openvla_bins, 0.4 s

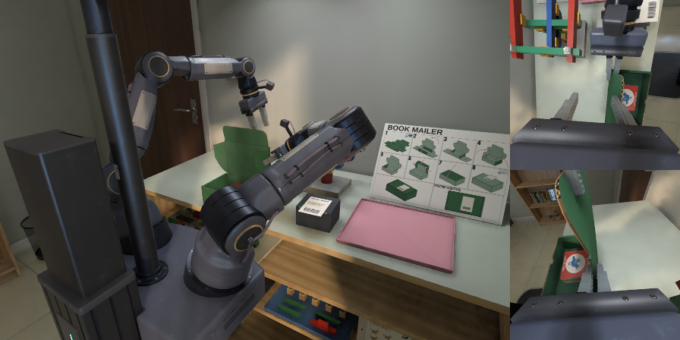R 48 -32 1186, -66 38 65, 56 -33 76, 7. L 22 -163 1185, 29 87 41, -55 50 -67, 62. Base. Camera 579, -4 -93 -37

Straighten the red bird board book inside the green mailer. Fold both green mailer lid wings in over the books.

128 128 128 128 129 128 10 118 160 124 116 126 137 150 128 128 128
